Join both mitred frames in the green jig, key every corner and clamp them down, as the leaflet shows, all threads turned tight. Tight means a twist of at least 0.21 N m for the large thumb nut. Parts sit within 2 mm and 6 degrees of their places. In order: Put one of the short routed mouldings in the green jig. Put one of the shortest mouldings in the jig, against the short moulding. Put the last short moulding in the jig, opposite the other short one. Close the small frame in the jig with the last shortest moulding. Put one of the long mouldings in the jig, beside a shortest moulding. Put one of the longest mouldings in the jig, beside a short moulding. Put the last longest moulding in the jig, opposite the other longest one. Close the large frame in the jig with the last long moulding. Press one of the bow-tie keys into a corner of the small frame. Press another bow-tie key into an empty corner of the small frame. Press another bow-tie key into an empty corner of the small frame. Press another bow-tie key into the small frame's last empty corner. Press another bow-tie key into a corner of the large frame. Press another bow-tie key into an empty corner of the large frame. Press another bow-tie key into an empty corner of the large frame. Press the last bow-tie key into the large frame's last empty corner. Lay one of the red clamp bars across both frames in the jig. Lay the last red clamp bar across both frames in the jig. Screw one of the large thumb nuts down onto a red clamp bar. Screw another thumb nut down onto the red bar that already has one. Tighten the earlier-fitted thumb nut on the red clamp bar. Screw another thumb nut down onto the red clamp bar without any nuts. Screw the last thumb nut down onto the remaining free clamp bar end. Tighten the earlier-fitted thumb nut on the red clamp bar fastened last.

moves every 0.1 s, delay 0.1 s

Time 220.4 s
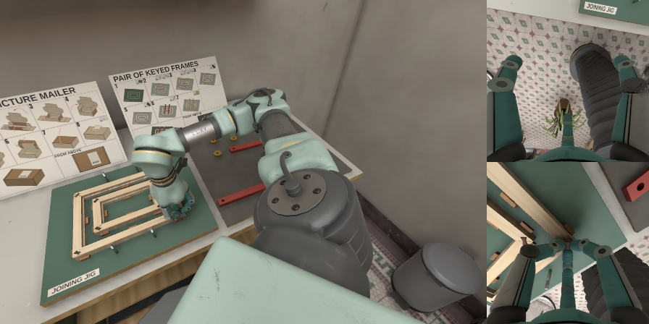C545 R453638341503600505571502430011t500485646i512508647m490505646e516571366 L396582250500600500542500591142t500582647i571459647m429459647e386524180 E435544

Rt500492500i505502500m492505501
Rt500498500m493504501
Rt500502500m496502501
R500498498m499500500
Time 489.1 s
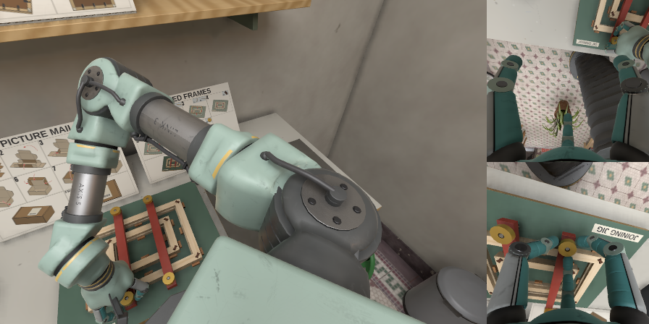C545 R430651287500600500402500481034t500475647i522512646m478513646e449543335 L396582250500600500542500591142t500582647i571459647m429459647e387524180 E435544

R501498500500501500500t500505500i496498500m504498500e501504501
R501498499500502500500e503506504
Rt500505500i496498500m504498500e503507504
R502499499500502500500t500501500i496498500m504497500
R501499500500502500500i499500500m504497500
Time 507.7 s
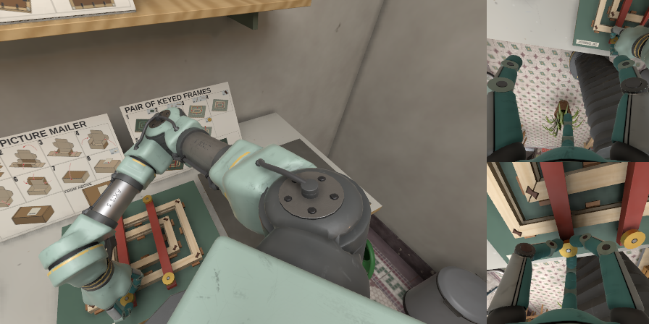C545 R430651287500600500597500477020t500483645i517502645m487515645e464572346 L396582250500600500542500591142t500582647i571459647m429459647e387524180 E435544

R501498498500510500500t501527483m524462471
R501498499500526500500t502527483i459502474
R501498499500532500500t502527483i459503474m524461470
R501497499501524500500t502527483
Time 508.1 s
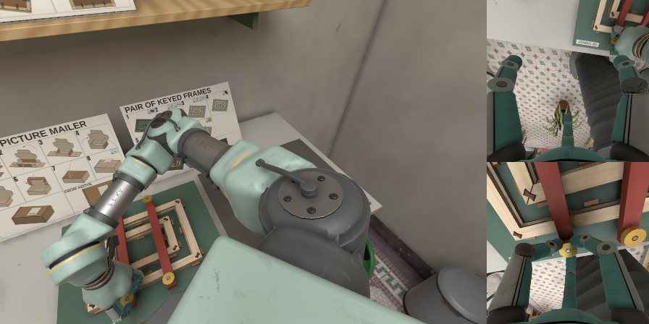C545 R430651287500600499593500463020t500483645i517502645m486515645e465575346 L396582250500600500542500591142t500582647i571459647m429459647e387524180 E435544

R501497499501512500500t502527483i458505474m523460470
Rt502528483m523459469
Rt502528483i458506474
Rt502527483
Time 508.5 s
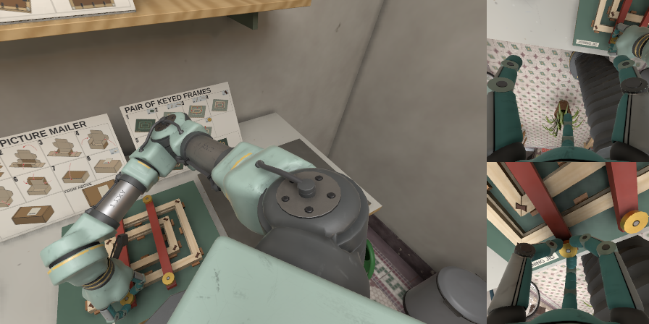C545 R430651288500600500587500450020t500483645i517502645m487516645e465575346 L396582250500600500542500591142t500582647i571459647m429459647e387524180 E435544

Rt502521488i465499478m525467474
Rt501508497i490498496m508487495
Rt500499500i501500500m499500500
Rt500498500i501502500m498501500
Rt500497499i502503500m496501500
R501499499t500497500i502504500m496501500
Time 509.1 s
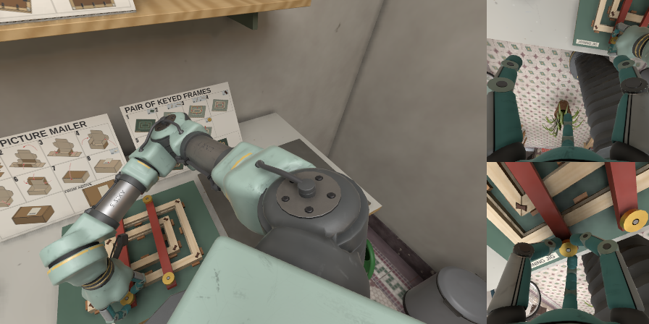C545 R430650288500600500586500449027t500480646i520502645m485518646e465575346 L396582250500600500542500591142t500582647i571459647m429459647e387524180 E435544

Rt500495500i504507500m494499500
Rt500496501i503510501m495497501
Rt500497501i501508501m496496501
Rt500498501m497497501
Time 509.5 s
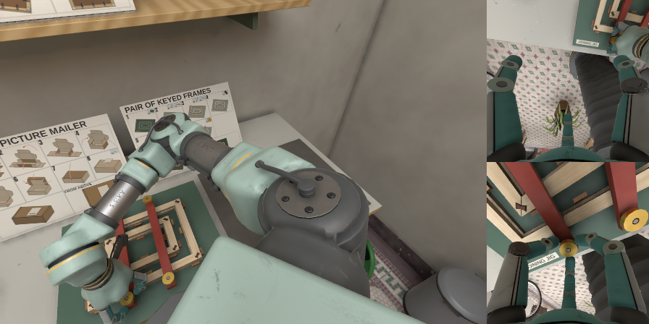C545 R430651288500600500586500449035t500475646i523511646m479515646e465576346 L396582250500600500542500591142t500582647i571459647m429459647e387524180 E435544

R501497500
R499487503500498500500
R496476509500493500500
R488472524500483500500
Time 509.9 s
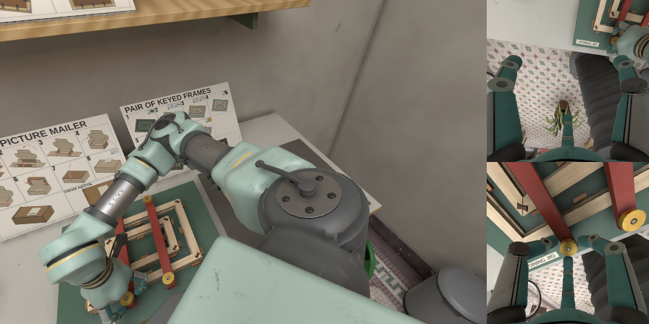C545 R430647289500600500587500451036t500474647i523513646m477514647e465573347 L396582250500600500542500591142t500582647i571459647m429459647e387524180 E435544

R481477539500472500500
R475486550500464500500
R473492555500460500500
R472496556500458500500
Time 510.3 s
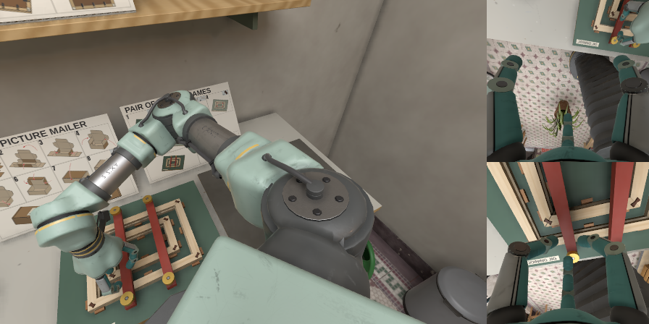C545 R422642303500600500599500486036t500474647i523513646m477513647e469563352 L396582250500600500542500591142t500582647i571459647m429459647e387524180 E435544

R472498557500458501500
R472499556500458501500
R472498556500458501500
R472498556500458500500
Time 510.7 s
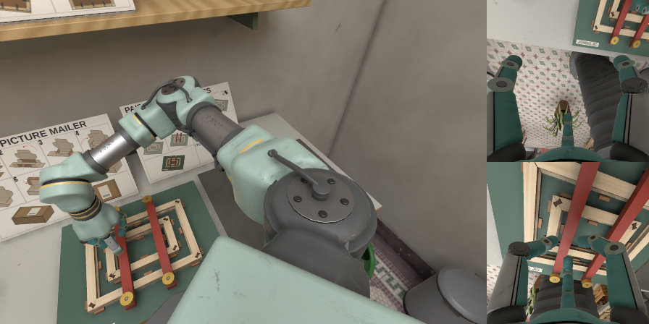C545 R412642323500600500594500534036t500474647i523513646m477513647e471558354 L396582250500600500542500591142t500582647i571459647m429459647e387524180 E435544

R472498556500458501500
R473500554500459500500
R474501551501461501500
R480505540501469501500
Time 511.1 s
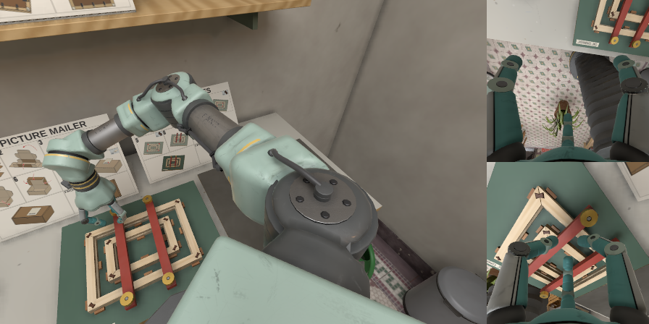C545 R402642342501600499568500574036t500474647i523513646m477513647e467556352 L396582250500600500542500591142t500582647i571459647m429459647e387524180 E435544

R487508527501478501500
R494508513
R497505505500494500500
R500501501
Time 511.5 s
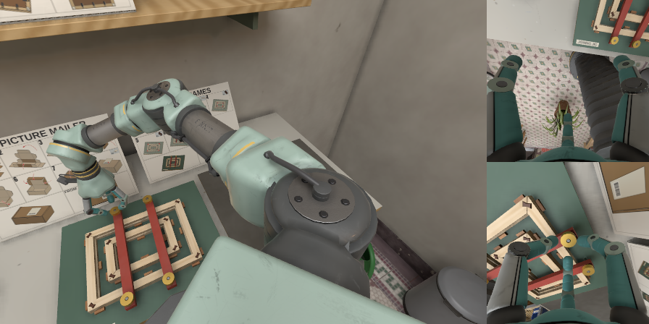C545 R399645349500600500552500585036t500474647i523513646m477513647e465559349 L396582250500600500542500591142t500582647i571459647m429459647e387523180 E435544

hold
hold
hold
R501505499
R500511499
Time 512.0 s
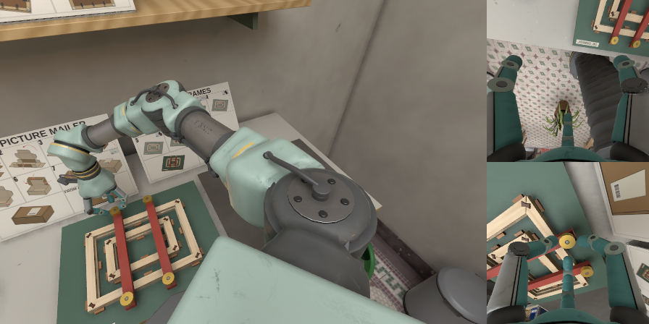C545 R398645350500600499551500586036t500474647i523513646m477513647e464559349 L396582250500600500542500591142t500582647i571459647m429459647e387524180 E435544

R501514499
R501511498
R501507499
hold
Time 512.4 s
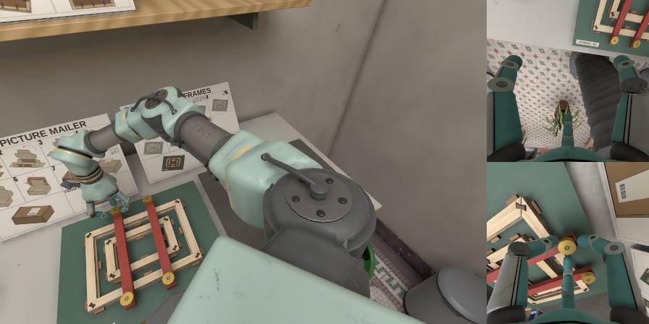C545 R398650349500600499551500586036t500474647i523513646m477513647e464562348 L396582250500600500542500591142t500582647i571459647m429459647e387524180 E435544

hold
hold
Rt500504500i497499501m504497500
R501499499501501500500t500505500
R501499499501502500500t500505500i496498500m505497500
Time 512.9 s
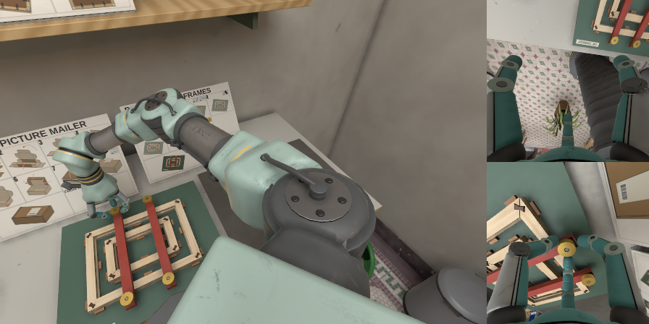C545 R398651350500600500552500586031t500477647i521512647m480512647e463563348 L396582250500600500542500591142t500582647i571459647m429459647e387524180 E435544

Ri495497500m505497500
R501498499500502500500t500500499i495497500m501500500
R501498499500506500500i495497500
R501499499500524500500i495497500
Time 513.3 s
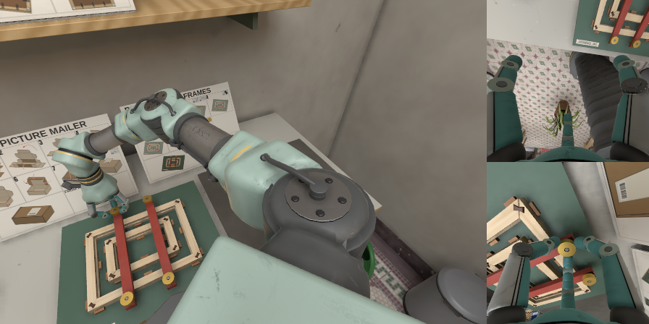C545 R398650350500600500554500584027t500477647i516510647m481512648e463563348 L396582250500600500542500591142t500582647i571459647m429459647e387524180 E435544

R501499499500543500500t500506498i493496497m509494496
R501499498500558500500t500517493i480489488m523486487
R501498498500564500500t500523489i473486480m530481479
R501498498500566501500t500520490i472489481m528480480
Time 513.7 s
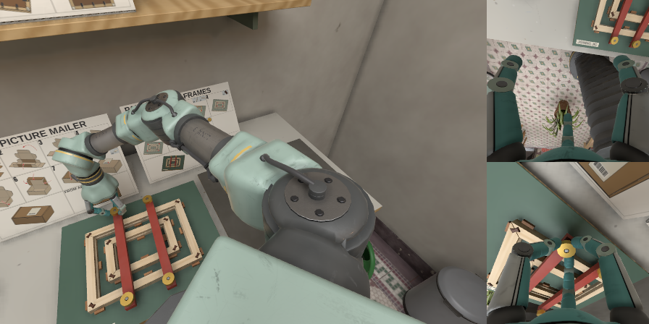C545 R398651350501600500591500541021t500481645i516504646m485514646e464564348 L396582250500600500542500591142t500582647i571459647m429459647e387524180 E435544

R501497498501567500500i471491481m525478481
R501497498501567500500t500521488i467492478m526474478
R500497498500567500500t500520489i468493479m525474479
R500497498500567500500i468494480m524473480
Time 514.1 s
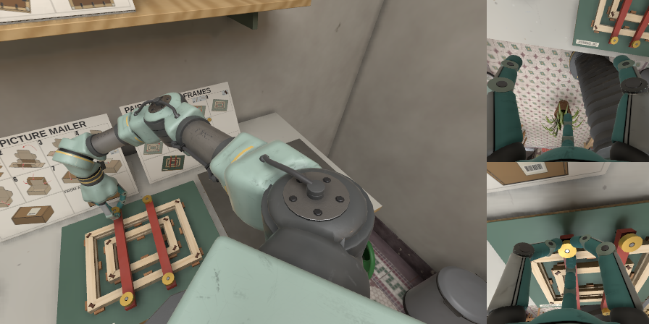C545 R398651350500600500594500465021t500482645i516503646m486515646e464565348 L396582250500600500542500591142t500582647i571459647m429459647e387523180 E435544

R500497498500567500500t500522488i465492476m527471476
R499497499501567500500t500525486i462491472m530470472
R499497499501567500500t500526484i460490470m531469469
R499497499501567500500i460491470m531468469
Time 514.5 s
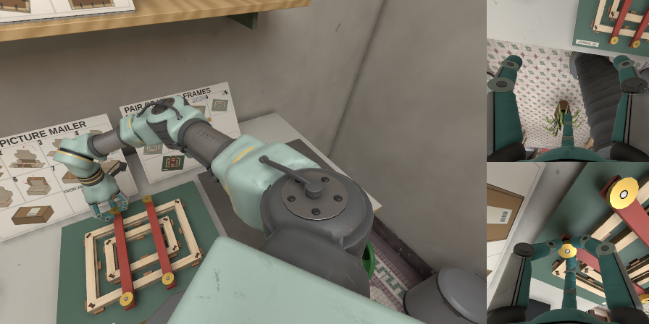C545 R398651350501600500541499409020t500482645i516504646m486515646e465567348 L396582250500600500542500591142t500582647i571459647m429459647e387524180 E435544

R498497499500563501500
R498497500501545501500i459492470m530467470
hold
hold
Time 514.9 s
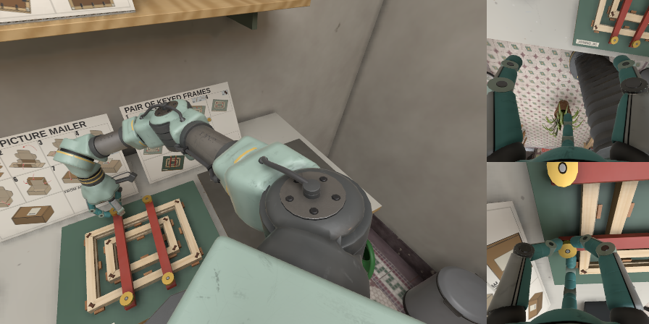C545 R398651349500600500485500401020t500482645i516504646m486515646e465569348 L396582250500600500542500591142t500582647i571459647m429459647e386524180 E435544

Rt501525485i459494470m529466470
R498497500500501501500
Rt501525485i458495470m528465470
hold
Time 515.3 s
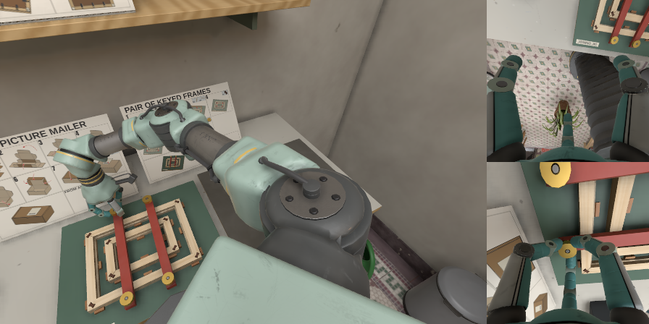C545 R398651349500600499484499401020t500482645i516504646m486514646e465569349 L396582250500600500542500591142t500582647i571459647m429459647e386524180 E435544

Rt500513493i476493486m517479487
R497497501501499500500t500501500i500499500m501500500
R498497501501486500500t500499500i501500500m499501500
R498497500501463500500t500498500i501502500m497501500
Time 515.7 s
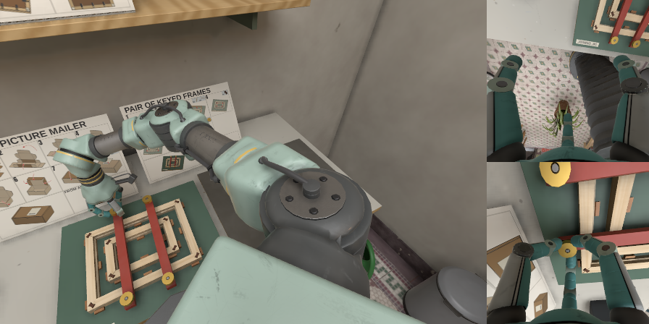C545 R398651350500600500487500401025t500481645i519505647m485516647e465569348 L396582250500600500542500591142t500582647i571459647m429459647e386524180 E435544

R499498499500443501500t500497500i501501499m496501500
R500498499500432501500t500497500i500500499
R501498499500429501500
R502498499500429500500t500501500i498499499
